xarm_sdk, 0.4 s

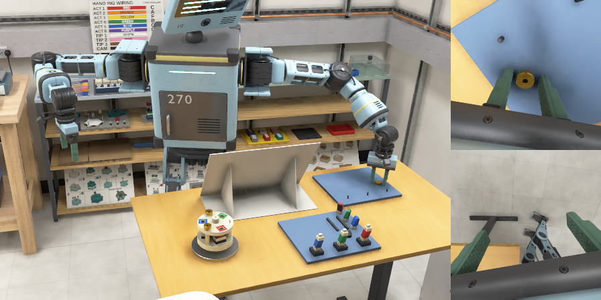R 304 -431 225, 0 -1 -100, -81 -58 1, 110. L 92 763 30, 0 0 -100, -30 -95 0, 37. Base. Camera 1931 186 1074, -89 -3 -45, -4 100 2
right.set_servo_cartesian([304.2, -431.0, 224.9, 179.6, -0.6, -54.3])
right.set_gripper_position(850)
left.set_servo_cartesian([91.5, 763.1, 29.8, 180.0, 0.1, -17.5])
left.set_gripper_position(282)
base.move(0.0, 0.0, 0.0)

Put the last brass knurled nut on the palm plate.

right.set_servo_cartesian([304.2, -431.1, 224.8, 179.6, -0.6, -54.3])
left.set_servo_cartesian([91.6, 763.0, 30.8, 180.0, 0.1, -17.6])
left.set_gripper_position(135)
